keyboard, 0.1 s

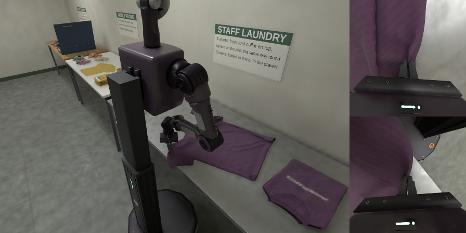R -65 874 990, 0 100 8, -100 0 -2, 3. L 173 874 1275, 7 100 6, -62 0 78, 4. Base. Camera 1693, -2 54 84, 100 4 0

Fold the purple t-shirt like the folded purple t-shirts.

R> a1 r9 w2 z3 L> d2 r10 w3 x2
